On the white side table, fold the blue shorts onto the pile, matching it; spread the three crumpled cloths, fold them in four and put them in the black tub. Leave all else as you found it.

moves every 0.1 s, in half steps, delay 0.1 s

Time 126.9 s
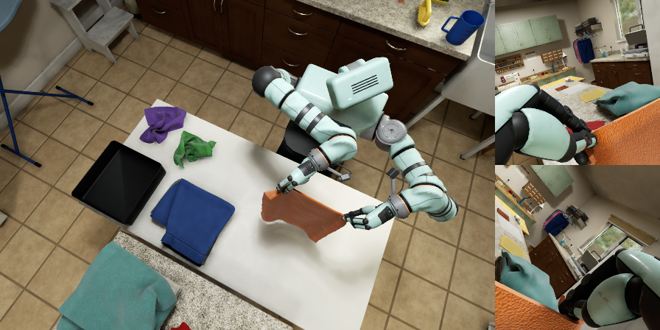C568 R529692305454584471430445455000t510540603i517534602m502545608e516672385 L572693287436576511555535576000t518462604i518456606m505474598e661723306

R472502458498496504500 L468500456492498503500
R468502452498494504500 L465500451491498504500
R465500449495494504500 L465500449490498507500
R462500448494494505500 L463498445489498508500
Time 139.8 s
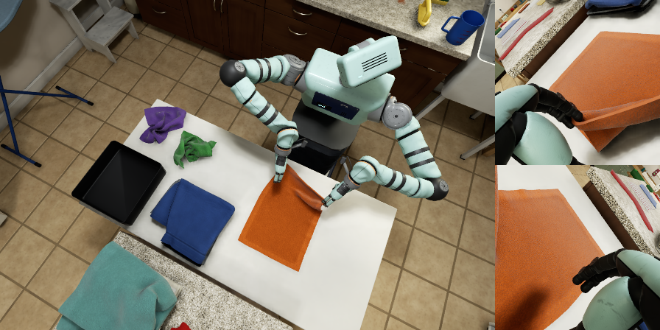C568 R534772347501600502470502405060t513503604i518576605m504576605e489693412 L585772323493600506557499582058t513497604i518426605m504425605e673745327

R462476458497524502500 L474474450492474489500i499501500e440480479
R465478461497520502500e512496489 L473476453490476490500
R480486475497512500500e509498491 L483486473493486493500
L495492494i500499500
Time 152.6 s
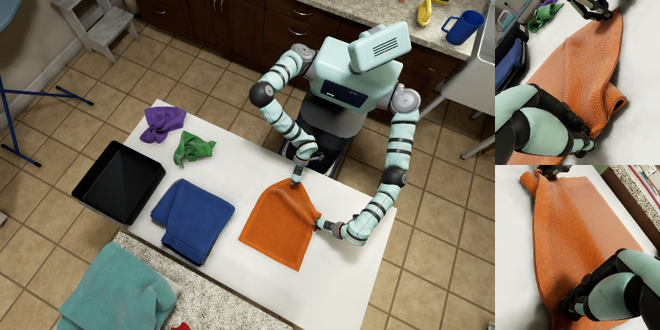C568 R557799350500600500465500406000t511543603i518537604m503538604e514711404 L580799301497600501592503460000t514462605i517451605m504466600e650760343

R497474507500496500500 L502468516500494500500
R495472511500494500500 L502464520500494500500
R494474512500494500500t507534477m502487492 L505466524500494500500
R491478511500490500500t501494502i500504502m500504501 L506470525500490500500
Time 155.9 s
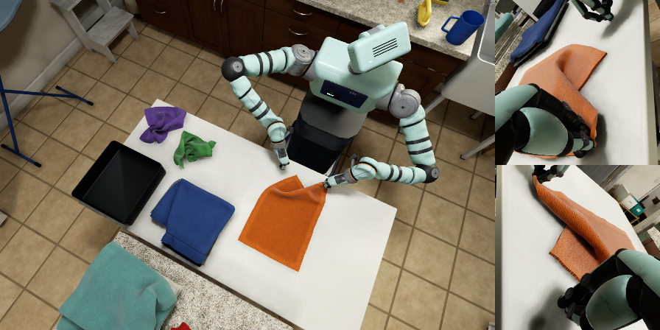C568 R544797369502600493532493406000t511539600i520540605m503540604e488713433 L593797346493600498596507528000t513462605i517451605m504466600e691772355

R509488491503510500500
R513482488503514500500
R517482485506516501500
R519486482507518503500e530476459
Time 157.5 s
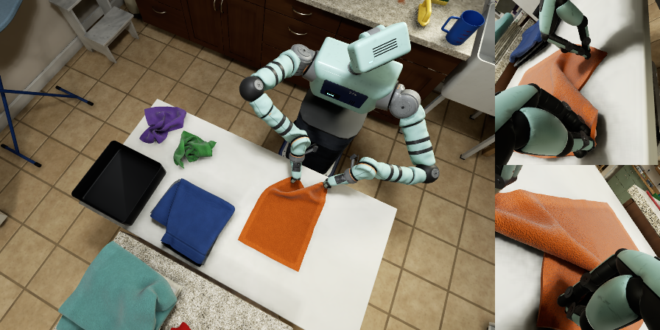C568 R557798354500600500491500400000t511539600i521542605m503540604e506712409 L594797346493600498596507528000t513462605i517451605m504466600e691772355

R500510503
R500506503t498506500i499493498m500496500
Rt500520493i496484493m501491497
Rt503532483i494476486m502487493
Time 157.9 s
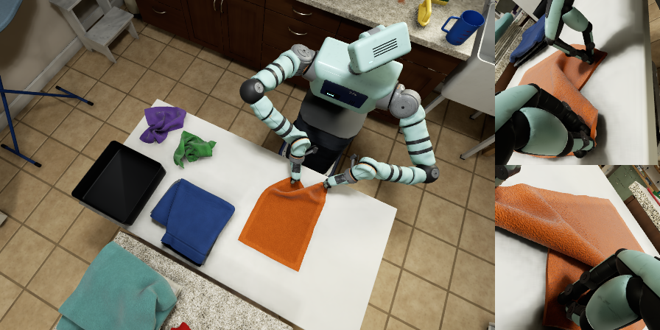C568 R557800353500600500490500400000t512540601i522541605m502539605e506714409 L594797346493600498596507528000t513462605i517451605m504466600e691772355

Rt504533480i495477485m501487492
Rt505535478i499477485m499487492
R498500504t506535478i498478485
R494500512500494500500m501487492
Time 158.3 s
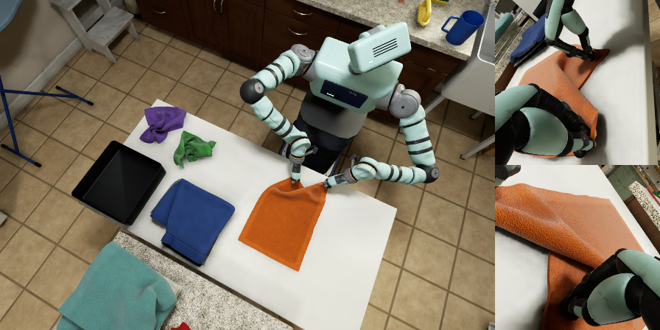C568 R557800353500600500490500400000t512544602i518539604m504539605e506714409 L594797346493600498596507528000t513462605i517451605m504466600e691772355

R489500523500486500500i497476485
R485500531500480500500t506531479
R483500535500476500500e472496530
R479500535500474500500t507529481i496477485
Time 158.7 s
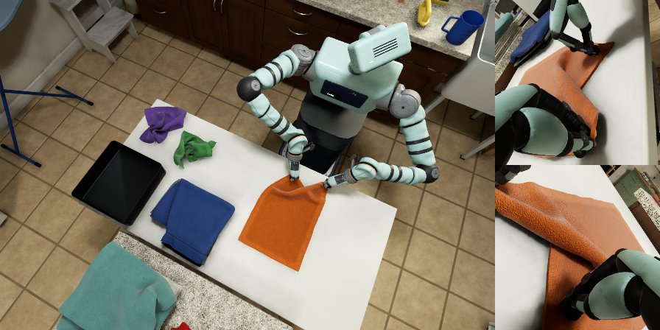C568 R555800358500600500501500400000t511548601i518538604m503538605e501713414 L594797346493600498596507527000t513462605i517451605m504466600e691772355

R479500535500472500500
R477500534500470500500t507529480
R476500532502468499500
R476500532502468499500m502487492
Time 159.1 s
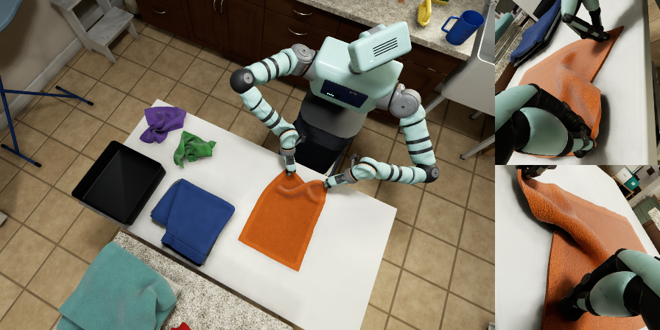C568 R550800364500600499523499403000t511548601i518538604m503538605e495712423 L594797346493600498596507527000t513462605i517451605m504466600e691772355

R475500530500470500500
R477500526500472500500
R480500524502474499500t507528480
R482498520501478502500
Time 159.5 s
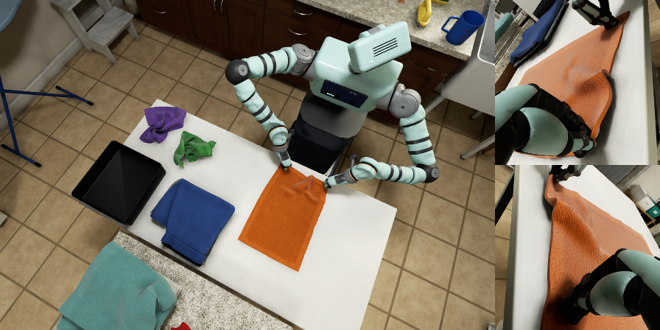C568 R545800370500600499543499410000t511550601i518538604m504533602e492709429 L593797346493600498596507527000t513462605i517451605m504466600e691772355

R485498516501482502500
R490498510500488500500
hold
hold
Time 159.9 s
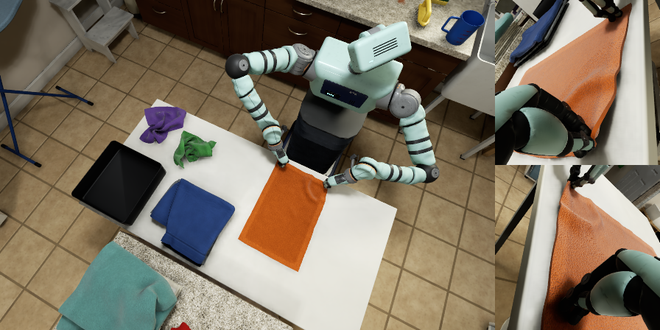C568 R542800372500600500553500415000t511551600i518537604m504533602e492706430 L594797346493600498596507527000t513462605i517451605m504466600e691772355

hold
hold
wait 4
L505496504
L510496507
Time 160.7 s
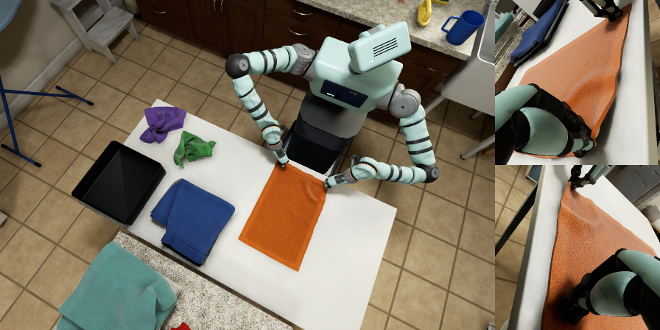C568 R542800372500600500553500415000t511551600i518537604m504533602e492706430 L594797346493600498596507528000t513462605i517451605m504466600e691772355

L513498508
L512498506e507506507
hold
hold
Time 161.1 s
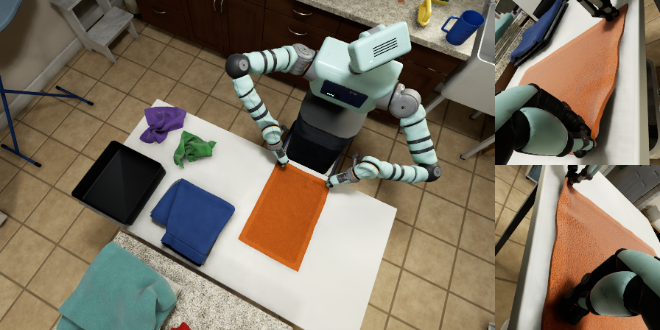C568 R542800372500600500553500415000t511551600i518537603m504533602e492706430 L596797347493600498596507528000t513462605i517451605m504466600e693772356

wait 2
L502496503t504466480i499522489m500499500
L504496502t501489494i500505497m500487504
L504496502t499518500i500486500m500474505
L502496503t499527500i500479500m500470505
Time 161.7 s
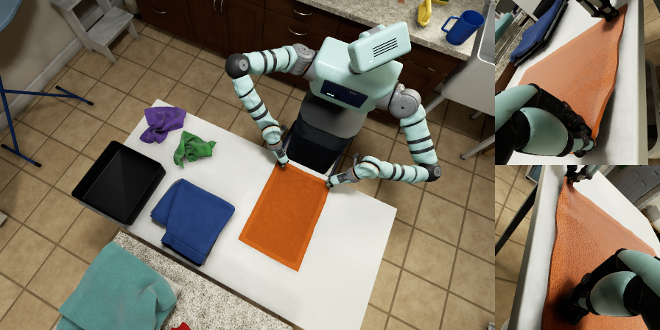C568 R542800372500600500553500415000t511551600i518537603m504533602e492706430 L596797347493600498596507528000t514462605i518451605m505462600e694772356

L502494503t500530500i500476500m500473503
Lt500522499i500486500m499484501
L501494502t500510499i500496500
L501492502
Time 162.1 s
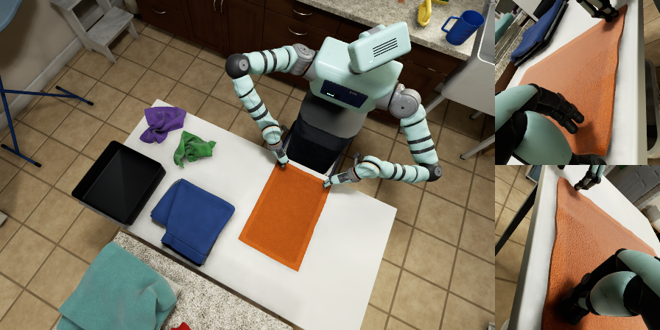C568 R542800372500600500553500415000t511551600i518537603m504533602e492706430 L597797347493600498596507528049t513491604i518428605m504431605e694771356

L502486499500498497500
L500480497
L498472497500496497500t500499500
L496464495500496497500
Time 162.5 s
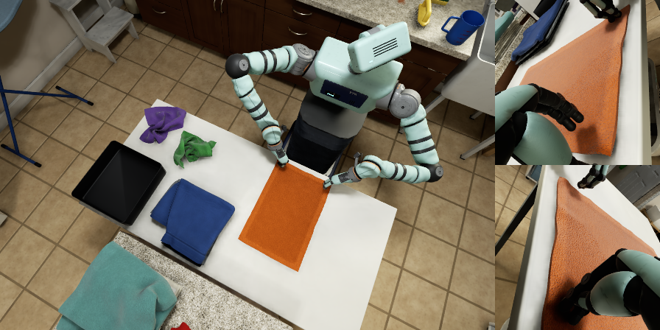C568 R542800372500600500553500415000t511551600i518537603m504533602e492706430 L597794346495600498596506529051t513493604i518429605m504429605e693768354

L495458494500498497500
L495456494500498497500
L498470497
hold
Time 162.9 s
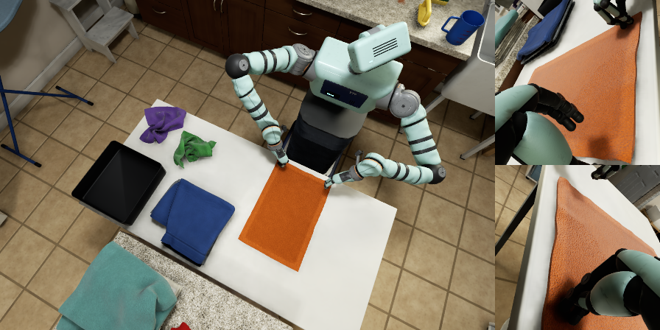C568 R542800372500600500553500415000t511551600i518536603m504533602e492706430 L596785345497600499595503531050t513492604i518429605m504429605e691762350

L501496502
hold
hold
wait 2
R501478502500506500500t508525482i496479486 L496490495500494500500t500502500i500498500m500498500
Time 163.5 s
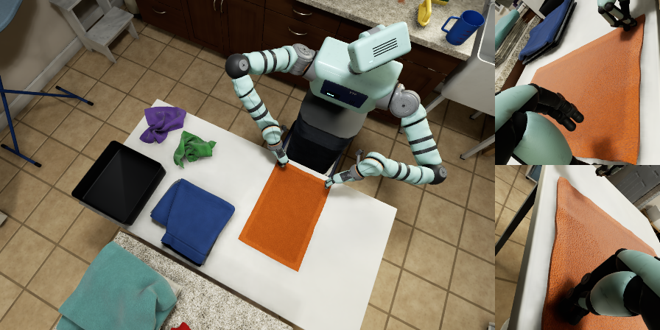C568 R542800372500600500553500415000t511551600i518536603m504533602e492706430 L596785345497600499595503531050t513492604i518429605m504429605e691762350

R500456500500514500500t505513492i498489494m500503500 L492482489502488499500t500504500i500496500m500496500
R496450498500516500500t503486503i501512502m499524505 L489482485502486499500
R495454496500516500500t501457505i501533503m499540505 L487484482499488498500
R496464491500516500500i502534501m499537505e517470500 L486488481499488498500
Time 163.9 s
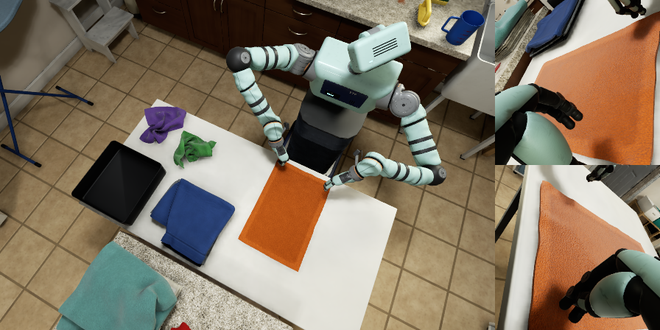C568 R541790371500600500542500409000t512547599i519545604m503545602e494698434 L593782340498600499591502540057t513495604i518426605m504426605e687760348

R495474489500518500500i501531502m498532506 L486492478502486499500
R493482483500522500500t500470501i499519499m500518499 L486494473500482500500
R490488475500528500500m501507499 L481496470500478500500
R484492467500530500500t501493499 L478498466500476500500
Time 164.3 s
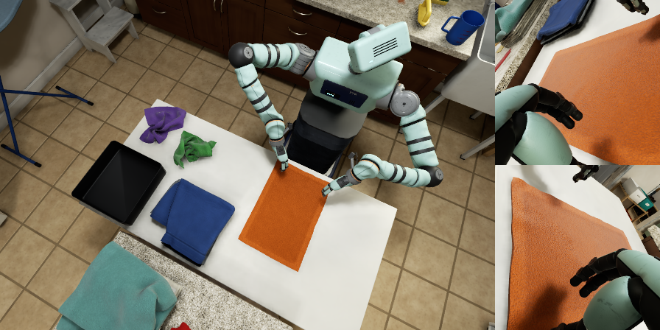C568 R540787367500600500528500404054t512507605i519573605m503573605e496696433 L590781335499600500586501551057t513495604i518425605m504426605e682759345

R480492458498530501500i499501500 L477500462499476498500
R476492450498530501500t501499500 L475500459500476500500e458508493
R475492444498530501500e511512470 L474502457500476500500
R473492443498532501500e513516466 L474502457500476500500
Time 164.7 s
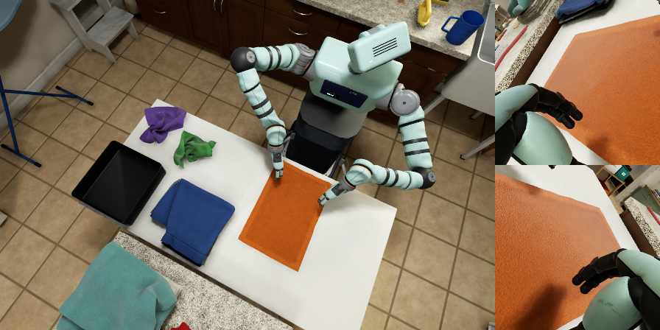C568 R534786356500600500505500400058t513504604i518575605m504574605e498697428 L585782325500600500575500566057t513496604i518425605m504426605e674759344

R473494443500532500500 L472502458498476501500
R473494443500530500500 L474502457497476500500
R475494444498530501500 L476504460499476498500
R478494449498530501500 L479504464500476500500
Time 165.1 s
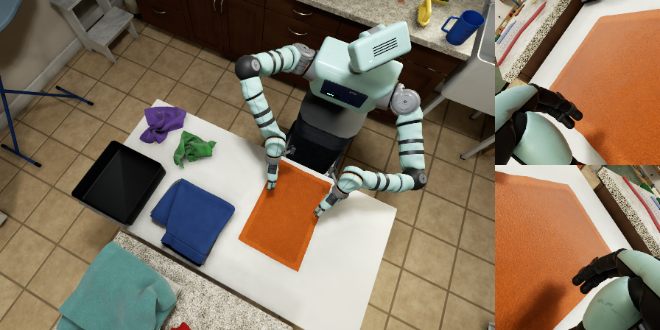C568 R529785343501600501481501402058t513504604i518574605m504574605e503698420 L579784316500600500562500579057t513496604i518425605m504426605e665758342

R481496457498528501500 L481506467498476501500
R484500465498524501500 L483508473498480501500
R486506471498520501500 L485512476500484500500
R487518475498514501500 L486520478499488498500
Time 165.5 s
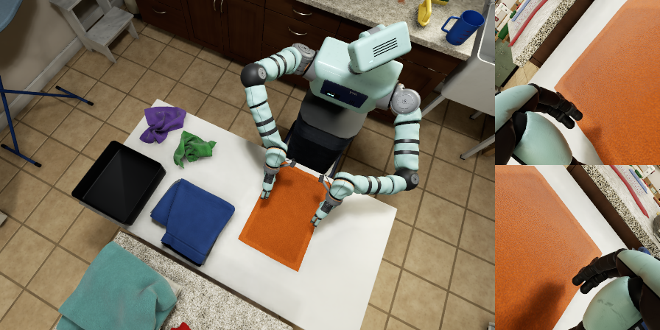C568 R524787334500600500462500408058t513504604i518574605m504574605e508700413 L574787308501600501548499588057t513496604i518425605m504426605e658759342

R488528479498510501500 L489526481498492501500
R492530486498508501500e497542482 L492528486498494501500
R497530492498506501500 L497528492
R500528500500504500500 L500528500500498500500
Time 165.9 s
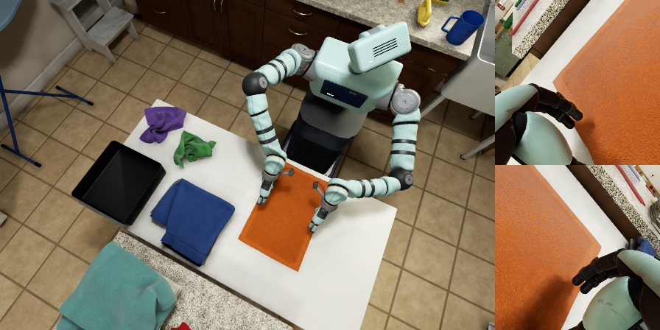C568 R523794330500600500457500410058t513504604i518574605m504574605e508708409 L573794305501600500544500590057t513496604i518425605m504426605e655762343

R500526503 L501526504
R501526504 L502526503
R502524503 L501524502
R501514502 L500514503
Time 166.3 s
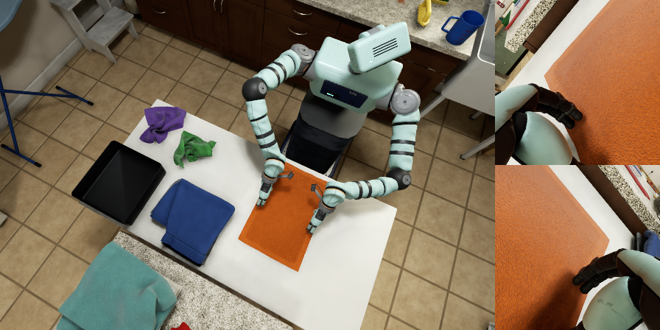C568 R523800331500600500456500410058t513504604i518574605m504575605e508712408 L573800305500600501544499590057t513496604i518425605m504426605e655765344

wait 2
Rt500501500
R500500503t500503500i500497500m500497500 L501500502500500500500t500496500i500504500m500503500
Rt500506500i500495500m500495500 Lt500493500i500506500m500505500
hold
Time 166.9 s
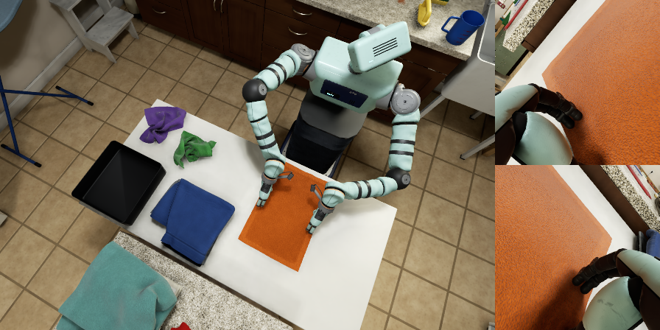C568 R523800331500600500456500410057t513504604i518574605m504574605e508712408 L573800305500600500544500590056t513495604i518426605m503426605e655765345

Rt500505500i500495500m500495500 Lt500494500i500506500m500505500
Rt500505500i500495500m500495500 Lt500495500i500506500m500505500
Rt500505500i500495500m500495500 Lm500505500
Rt500505500i500495500m500495500 Lt500496500i500505500m500505500
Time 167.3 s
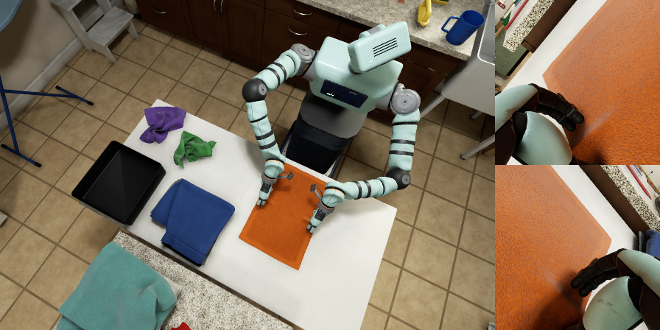C568 R523800331500600500457500410047t513508604i518568605m504568605e508712408 L573800305500600500544500590045t513489604i518432605m504431605e655765345

Rt500505500i500495500m500495500 Lt500496500i500505500m500505500
Ri500495500m500495500 Lt500496500i500505500m500504500
Rt500505500i500495500m500495500 Lt500496500i500505500m500504500
Ri500495500m500495500 Lt500496500i500505500m500504500
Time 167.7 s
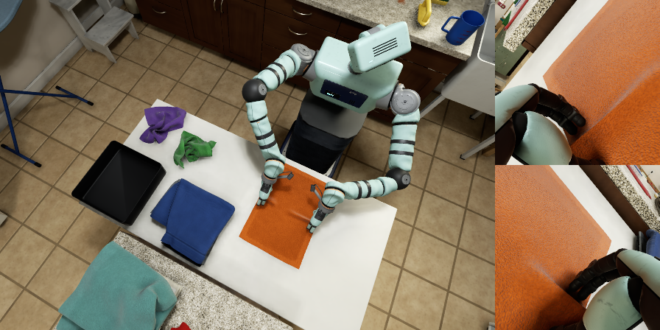C568 R523800331500600500457500410038t512512604i518563605m504563605e508712408 L573800305500600500544500590037t513486604i518436605m504436605e655765345

Rt500505500i500495500m500495500 Lt500496500m500504500
Rt500505500i500495500m500495500 Lt500496500i500505500m500504500
Ri500495500m500495500 Lt500496500i500505500m500504500
Rt500505500i500495500m500495500 Lt500496500i500505500m500504500
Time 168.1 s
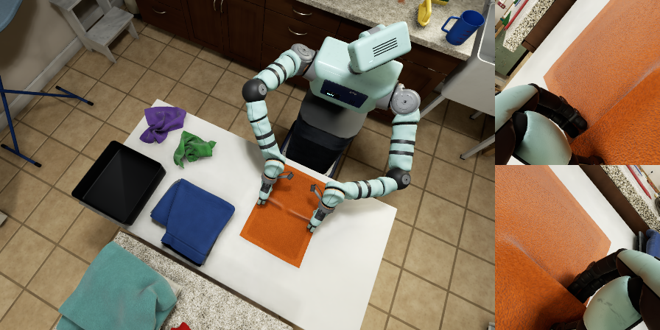C568 R523800331500600500457500410028t512516605i518558605m504557605e508712408 L573800305500600500544500590029t513483604i518441605m504441605e655765345

Rt500505500i500495500m500495500 Lt500496500i500505500m500504501
Rt500505500i500494500m500495500 Lt500496500i500505500m500504501
Rt500505500i500494500m500495500 Lt500495500i500505500m500504500
Rt500506500i500494500m500495500 Lt500495500i500506500m500505500
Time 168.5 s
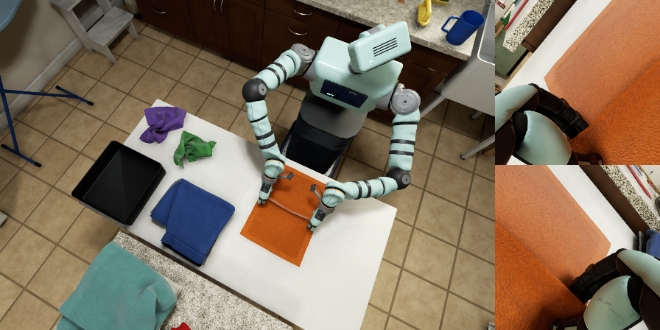C568 R523800331500600500457500410020t512520605i518553606m504552605e508712408 L573800305500600500544500590022t513480605i518445606m504445605e655765345

Rt500506500i500494500m500495500 Lt500495500i500506500m500505500
Rt500506500i500494500m500495500 Lt500495500i500506500m500505500
Rt501506500i500493500m500495500 Lt500495500i500507500m500505500
Rt501507500i500493499m500495500 Lt500495500i500507500m500505500
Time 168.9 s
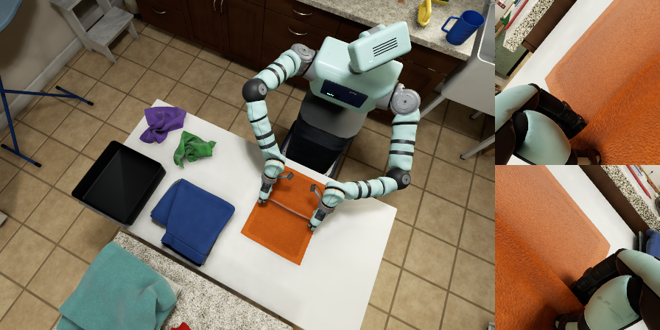C568 R523800331500600500456500410009t512525605i518547606m504547605e508712408 L573800305500600500544500590011t513475605i518451606m504451605e655765345

Rt501508499i500493498m500495500 Lt500494500i500507499m500505500
Rt500509499i500494498m500494500 Lt500494500i500508498m500505500
Rt500503499m500494499 Lt500493500m500505500
Rt501511497i499494498m500496498 Lt500497499m500506500
